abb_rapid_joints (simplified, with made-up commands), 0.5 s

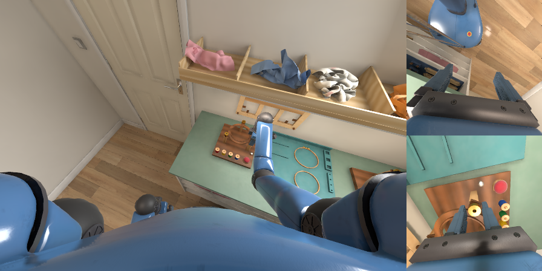R joints 13 22 79 0 -101 -80, 557 -323 966, 0 0 -100, -92 39 0, 36. L joints -3 -46 136 0 -90 3, 161 212 946, 0 0 -100, 0 100 0, 94. Torso joints 822. Base. Camera 100 0 1735, 55 0 -84, 0 -100 0
T_ROB_R: MoveAbsJ [12.7,22.1,79.1,0.0,-101.3,-80.0], v10, fine, tool0;
T_ROB_R: g_MoveTo 35.8;
T_ROB_L: MoveAbsJ [-2.7,-46.3,135.9,0.0,-89.6,2.7], v10, fine, tool0;
T_ROB_L: g_MoveTo 94.0;
Set_torso [822.2];
Set_base [0.0,0.0,0.0];

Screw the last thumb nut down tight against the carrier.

T_ROB_R: MoveAbsJ [12.6,22.2,79.0,-0.1,-101.3,-140.4], v10, fine, tool0;
Set_base [0.0,0.1,0.0];
